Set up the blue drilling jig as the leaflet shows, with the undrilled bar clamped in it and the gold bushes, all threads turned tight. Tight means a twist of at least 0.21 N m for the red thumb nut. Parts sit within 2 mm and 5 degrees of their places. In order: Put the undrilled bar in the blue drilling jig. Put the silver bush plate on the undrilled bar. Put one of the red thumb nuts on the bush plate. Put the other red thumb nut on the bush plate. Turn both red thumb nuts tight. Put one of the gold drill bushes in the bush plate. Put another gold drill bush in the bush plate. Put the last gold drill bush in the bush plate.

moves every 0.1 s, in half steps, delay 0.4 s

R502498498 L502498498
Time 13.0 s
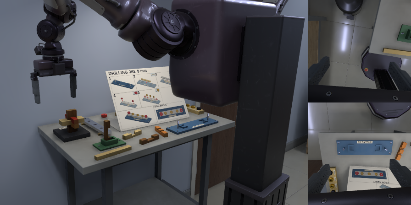C515 R562544576500600500428500431110e626457538 L421561473500600500572500569110e441466405

hold
L497498496
L492496491502500500500
L488494488504498499500
L482490483506498501500
L476488480508500500500e508502476
L473490477508500498500e509500474
L471488475510498498500e508506470
L470488473512498500500e509512462
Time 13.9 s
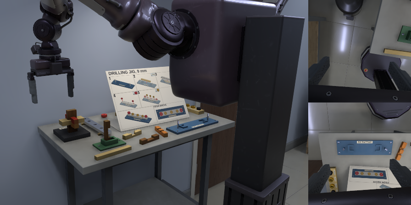C515 R562544576500600500428500431110e626457538 L418560471500600503572498570110e441468401

L470490469514500499500e510516457
L469494467516502499500e508522458
L470496469518502497500e508528458
L472500471520504496500e508534458
L477506474520506498500e508538458
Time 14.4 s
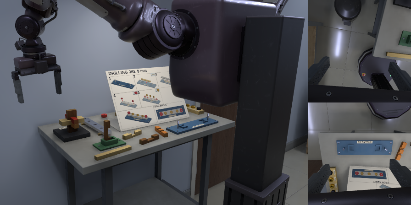C515 R562544576500600500428500431110e626457538 L409557464501599513571490569110e444470391

L482512479522508498500e507544462
L485516487524510497500e504552467
L491520498526512497500
L498524509528516499500
L504528520528520499500e495566485
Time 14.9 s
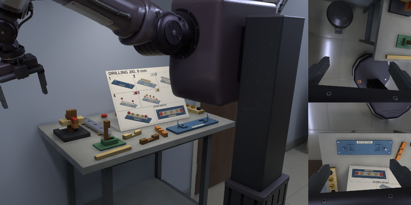C515 R562544576500600500428500431110e626457538 L402558457505595532574475562110e447481378

L508530533529522501500e490572492
L515530546529524503500e486574503
L520526559531528504500
L526522572532532506500e476570525
L532520581530534508500e474564536
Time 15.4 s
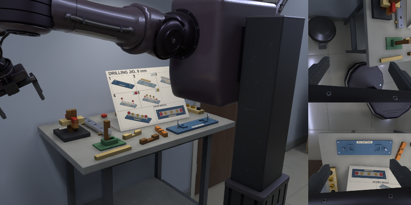C515 R562544576500600500428500431110e625457538 L400566461514583554582460540110e446498372

L536512591529536511500e471556548
L538506592527536513500e470546555
L542502592523536516500e473532558
L541496588520534517500e471522563
L535494575513530516500e473510562
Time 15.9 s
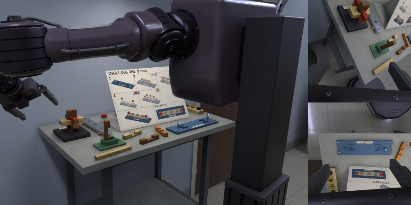C515 R562544576500600500428500431110e625457538 L407572482529566569591459501110e440515380

L523496555505522513500e475500558
L510496539496514511500e478488553
L502496530492510512500e481480549
L499494527492510514500e481474547
L494492524491510516500e484472546
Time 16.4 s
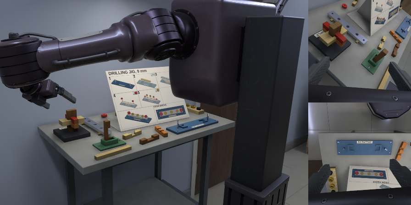C515 R562544576500600500428500431110e626457538 L416572504541561568591474468110e433520396

L492488520491508516500e484472544
L489486514491508516500e489464539
L484486511491506516500e491462536
L481482508491506516500e493466536
L482482503491504516500e496470529
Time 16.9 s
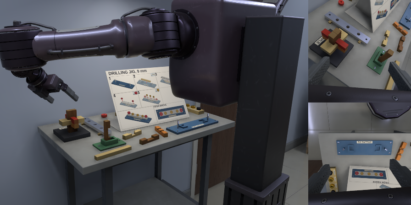C515 R562544576500600500428500431110e626457538 L414570512539571559590483461110e429513407

L480482502491504516500e495470527
L482482501492502514500e499472525
L482482499494502511500e500472522
L483484497494502511500e502472520
L485486497496500509500
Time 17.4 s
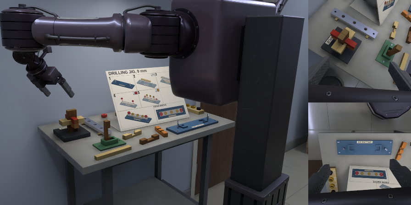C515 R562544576500600500428500431110e626457538 L409566514530581550590493457110e427503414

L489488498497500507500
L493492497497500505500
R502500498 L495494497499500504500
hold
hold
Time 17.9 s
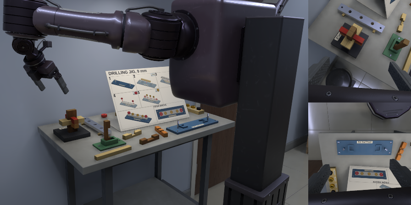C515 R562544576500600500428500431110e626458538 L404563514523586546590499456110e427498417

hold
hold
L504498497
hold
L504498497
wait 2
L518510490494504503460
L537526483489508506460
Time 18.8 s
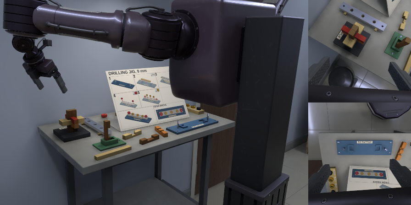C515 R562544576500600500428500431110e626458538 L404562514522586545590500456110e428497417

L559544476483512509460
L575556469480516510500e499502506
L583560466478518512500e500496508
L585562465478518514460
L585562467480518514460
L583562466480518514469
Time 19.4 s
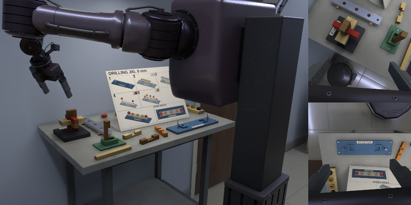C515 R562544576500600500428500431110e626457538 L413569510520591535586500450103e427498416

L583562466481516516500
L583560466481516518500
L583560466483518516500
L577562469485518515500e504514562
L564570473490514510500
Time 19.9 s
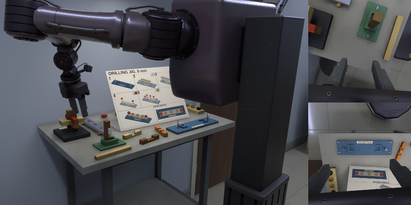C515 R562544576500600500428500431110e626458538 L436587501511598513577500436036e427500421

L548572483496510503500
L525564491
L507546495
L499524496
hold
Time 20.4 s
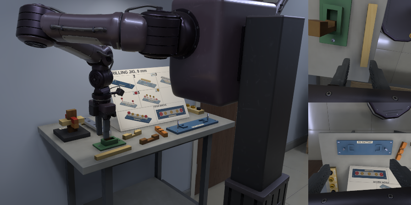C515 R562545576500600500428500431110e626457538 L456605494500600499567500425036e428506434

hold
L502498498
hold
R500498500
R503496506501500504500
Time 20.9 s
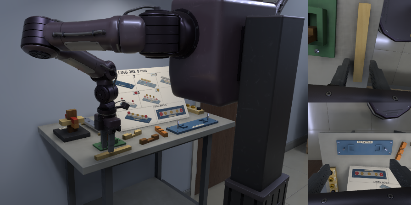C515 R562544576500600500428500431110e626457538 L458614493500600499566500425036e428510436

R504494511500498508500
R508494519500498510500
R512494528500498512500e518524507
R513494534501496514500e524534510
R516496540499494518500e528538507
R519498545500494520500e530542506
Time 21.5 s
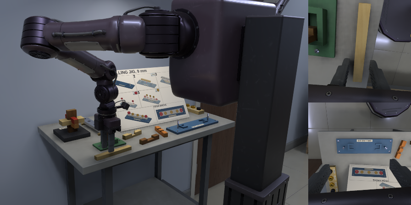C515 R563544579496600499428497430110e628459538 L458614493500600499566500425036e428510436

R521504547502492522500e530550508
R524512548503488524500e527556513
R524520550503486524500e524564518
R522530549505484524500e518568521
R517542546505480524500e513576526
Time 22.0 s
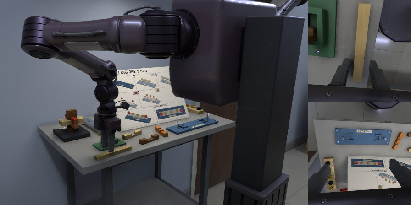C515 R567543590479598498433485427110e637471539 L458614493500600499566500425036e428510436

R508550543506478521500e504578532
R499560539506474521500e495576536
R490564534508470519500e482574542
R480568532511466516500e473572548
R471568528515462513500
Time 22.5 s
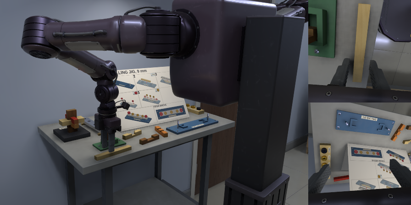C515 R572552605457590495451473417110e642490544 L458614493500600499566500425036e428510436

R462564526516458511500
R458558524520456506500e441544552 Le499500504
R454548525523454504500e437530551
R455534529525452501500e428510549
R459522532528452497500e426504547
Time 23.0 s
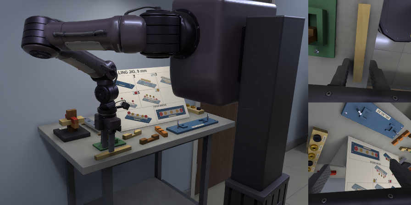C515 R567570615446583487485476404110e633507556 L458614493500600499566500425036e428510435

R468510535529454492500e425492543
R481510528522462486500e425484535
R494508522515474481500e433478531
R506506519512482475500e439476524
R512500520511486473500e440474518
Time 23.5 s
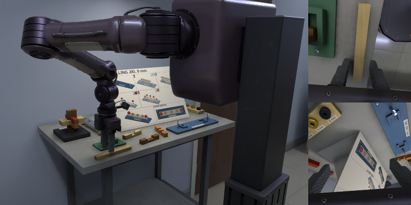C515 R555581624452586482530497405110e615510568 L458614493500600499566500425036e428510435

R517488525512488475500e446474517
R519480527512490477500e451472511
R523474526512492477500e451472508
R523470526512492479500
R521468524513494481500
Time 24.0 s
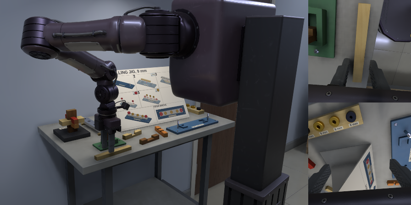C515 R555583631474595485550500413110e600503573 L458614493500600499566500425036e428510435

R518470521511496484500
R516472517509498486500
R512476512506498491500
R509482506505498493500
R504490501
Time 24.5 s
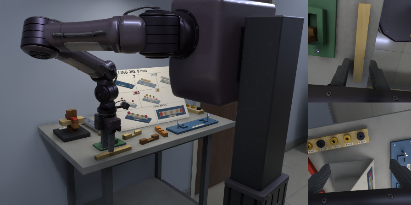C515 R561576639493600495556500417110e592497574 L458614493500600499566500425036e428510435

R501496496
hold
hold
hold
hold
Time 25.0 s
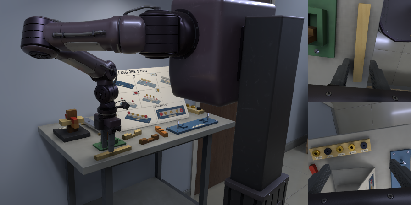C515 R563572643500600500557500418110e589494574 L458614493500600499566500425036e428510435

R500496492
R502496489
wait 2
R499496494
hold
L500502498
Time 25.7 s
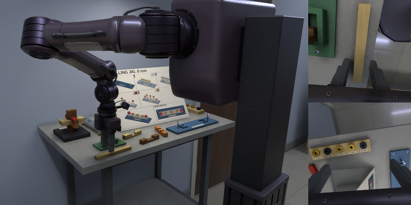C515 R564571642500600500557500418110e591494574 L458614493500600499566500425036e428510435

L497512496
L497522496e502508508
L497524496e502506510
L499522496
L501512496
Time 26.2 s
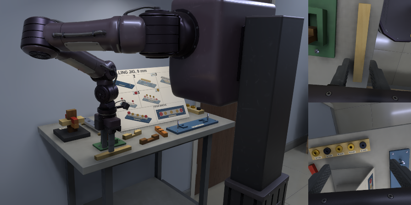C515 R563571642500600500557500418110e591494574 L458614494500600499566500425036e428511435

L501504496502500500500
L500498498
L500498498500500500464
hold
L500500498
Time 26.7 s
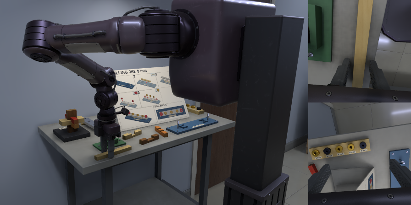C515 R563571642500600500557500418110e591494574 L458619493500600499566500425036e428512436

hold
hold
hold
hold
hold
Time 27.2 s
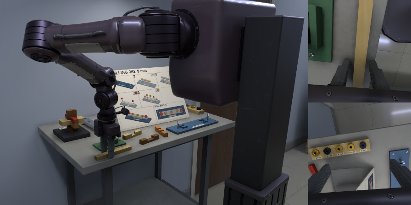C515 R564571642500600500557500418110e591494574 L458619493500600500566500425029e428512436

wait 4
L497498496
hold
hold
hold
R495504476500494500460 L501480496
R491510453500486500460 L505462495
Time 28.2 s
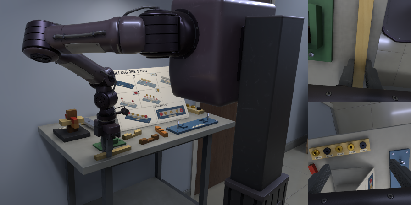C515 R563571642500600500557500418110e591494574 L457619493500600500566500425019e428512436

R486514429502476500460e564494485 L511456494
R481516410500470500500e564502484 L513462495500498500500
R478520398500466500500e560510482 L511476494500488500500
R476524399498464500460 L509486496500480500500
R474524397498464500467 L510490498500472500500
R474524397498464500500 L514490497500468500500
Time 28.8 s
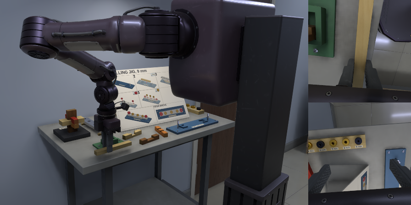C515 R561574631500600500568500427102e605494571 L459612493500600500566500425019e428509434

R476524397498464500500 L518490497500466500500
R476524397500466500500 L520490496500464500500
R476522399500466500500 L522492496500464500500e502502512
R476522399498464500500e500502500 L524494495500466500500e502500510
R476524399498464500500e493498503 L522494496500468500500e504504509
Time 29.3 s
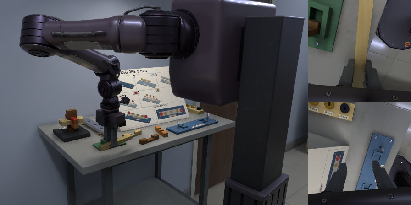C515 R554581604500600500588500453047e617498567 L462608492500600500582500442019e428509435

R476524399498466500500e485498509 L518494497500470500500e502504510
R477524403500466500500e476498513 L514496497500476500500
R478520408500468500500e472496516 L510496498502484500500
R482516428498476500500e470496514 L506498497502492500500
R489510451498484500500
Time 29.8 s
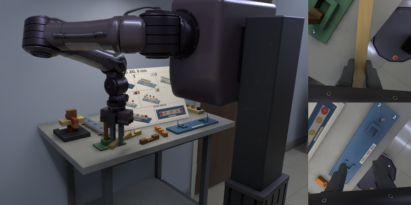C515 R548588576500600500599500485047e617499567 L468606492500600500596500472019e428510437

R495504474
R498500492500498502500
hold
hold
R502498498
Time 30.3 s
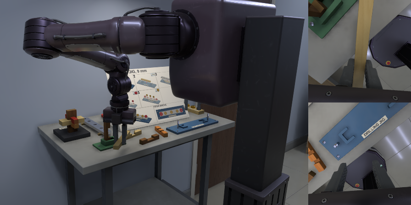C515 R544593558500600500600500508047e611499569 L469606492500600500598500482019e428511437

hold
R500494498e494492503 L500494498e501494504
R500480498e493480503 L502482498e501482504
R502468498e494468503 L502468498e501470504
R502464498e494464501 L500464498e500466502
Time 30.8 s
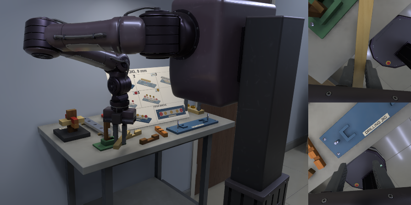C515 R544593557500600500600500508047e612499569 L470606492500600500598500482019e428511437

R502472498e494472501 L499472496e500474502
hold
hold
hold
hold
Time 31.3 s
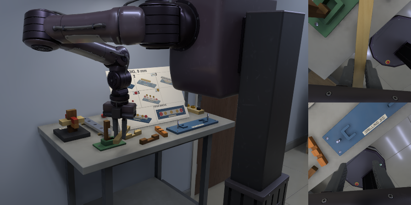C515 R544586558500600500600500508047e612492569 L470600492500600500598500482019e428503437

L502498498
B500500499
B503497493
B507491482
B511485469
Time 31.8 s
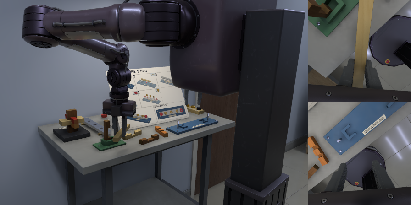C515 R544586558500600500600500508047e612492569 L469599492500600500598500482019e428503437

B514480458
B517475448
B520471439
B522468432
B524465428
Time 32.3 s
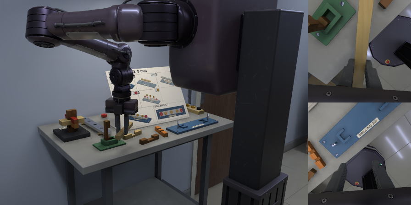C515 R552585563500600501600500502047e623491571 L473599502500600501597500475019e429503455

B525463425
R502498498 B524463424
B524464425
B523466429
B521469434
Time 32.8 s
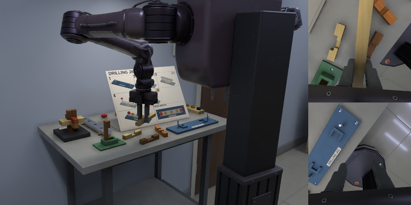C515 R586585581500600500597500477047e659492570 L495599542500600500588500452019e441503509

B519472441
B517477450
B514482460
B509487472
B505492484
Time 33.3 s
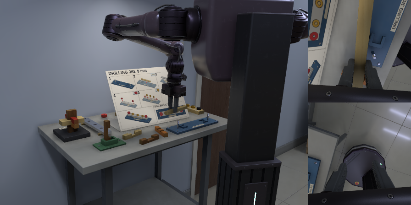C515 R627586589499600500587501451047e693492559 L529599576500600500572500430019e467503557

hold
hold
hold
hold
hold
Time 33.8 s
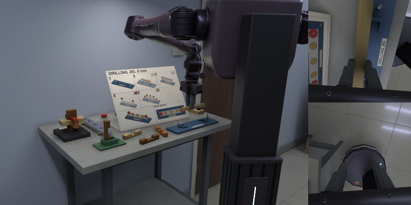C515 R645586589499600500581501442047e704491554 L546599587500600500563500422019e478503572

hold
hold
hold
hold
hold
